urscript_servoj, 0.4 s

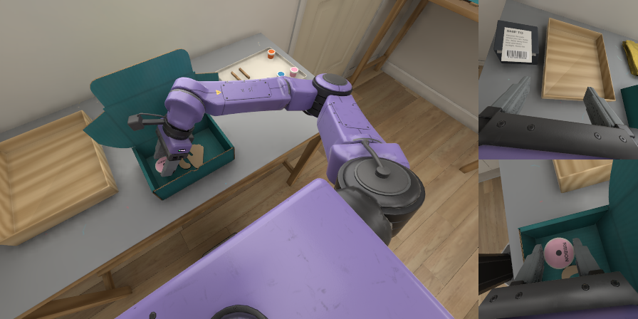R joints 70 42 107 119 64 79 -36, 423 4 78, 3 55 -83, 100 -7 0, 51. L joints 55 123 124 131 100 39 -3, 443 419 176, 71 -20 -68, -12 -98 16, 94. Torso joints 657. Base. Camera 104 -35 555, 40 -26 -88, -55 -84 0
servoj([1.2200, 0.7380, 1.8682, 2.0724, 1.1162, 1.3800, -0.6294]) # right
rq_move(116) # right
servoj([0.9666, 2.1511, 2.1567, 2.2935, 1.7482, 0.6824, -0.0537]) # left
rq_move(0) # left
set_torso([0.657])
set_base([0.000, 0.000, 0.0000])

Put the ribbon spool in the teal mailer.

servoj([1.1399, 0.6892, 1.8240, 2.0102, 1.0823, 1.3133, -0.7086]) # right
rq_move(124) # right
servoj([0.9682, 2.1507, 2.1544, 2.2926, 1.7506, 0.6820, -0.0571]) # left
set_base([0.000, 0.000, -0.0001])
